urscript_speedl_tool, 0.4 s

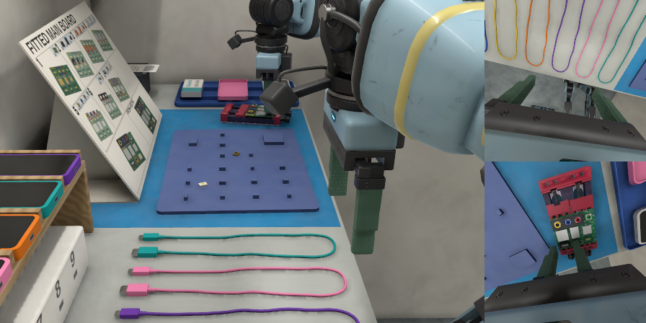R 62 377 1145, 1 100 0, 19 -1 98, 30. L 114 284 501, 0 100 0, -4 0 100, 110. Base. Camera 426, 0 41 91, 100 0 0

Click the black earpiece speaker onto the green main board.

speedl(in_tool([0.000, 0.000, 0.000, 0.00, 0.00, 0.00]), a=5) # right
rq_move(254) # right
speedl(in_tool([0.000, 0.000, 0.000, 0.00, 0.00, 0.00]), a=5) # left
rq_move(0) # left
set_base([0.000, 0.000, 0.000])
